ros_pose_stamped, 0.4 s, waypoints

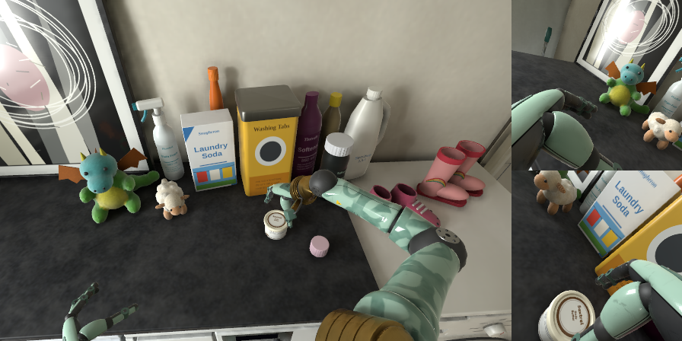R 363 -438 90, 4 7 -100, 97 -26 2, 81, tips 13 -11 103, 18 86 105, 4 90 105. L 457 -40 113, 32 -88 -34, -94 -34 0, 81, tips 13 10 103, 18 -88 104, 3 -89 105. Camera 112 -67 631, 50 -56 -67, -75 -67 0
right_pose: {position: {x: 0.3631, y: -0.4380, z: 0.0898}, orientation: {x: -0.793, y: -0.608, z: -0.037, w: 0.014}}
right_gripper: {position: 0.0806}
right_thumb: {thumb_x: 0.0126, thumb_y: -0.0106, thumb_z: 0.1032}
right_index: {index_x: 0.0177, index_y: 0.0856, index_z: 0.1054}
right_middle: {middle_x: 0.0037, middle_y: 0.0899, middle_z: 0.1052}
left_pose: {position: {x: 0.4565, y: -0.0396, z: 0.1130}, orientation: {x: 0.671, y: -0.471, z: 0.469, w: 0.330}}
left_gripper: {position: 0.0806}
left_thumb: {thumb_x: 0.0127, thumb_y: 0.0103, thumb_z: 0.1033}
left_index: {index_x: 0.0179, index_y: -0.0885, index_z: 0.1045}
left_middle: {middle_x: 0.0033, middle_y: -0.0892, middle_z: 0.1051}

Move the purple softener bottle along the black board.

right_pose: {position: {x: 0.3570, y: -0.4398, z: 0.1804}, orientation: {x: -0.839, y: -0.533, z: -0.101, w: 0.046}}
right_thumb: {thumb_x: 0.0124, thumb_y: -0.0106, thumb_z: 0.1032}
right_index: {index_x: 0.0179, index_y: 0.0886, index_z: 0.1042}
right_middle: {middle_x: 0.0038, middle_y: 0.0901, middle_z: 0.1052}
left_pose: {position: {x: 0.4572, y: -0.0398, z: 0.1922}, orientation: {x: 0.671, y: -0.470, z: 0.469, w: 0.330}}
left_thumb: {thumb_x: 0.0127, thumb_y: 0.0105, thumb_z: 0.1034}
left_index: {index_x: 0.0179, index_y: -0.0895, index_z: 0.1041}
left_middle: {middle_x: 0.0034, middle_y: -0.0894, middle_z: 0.1050}
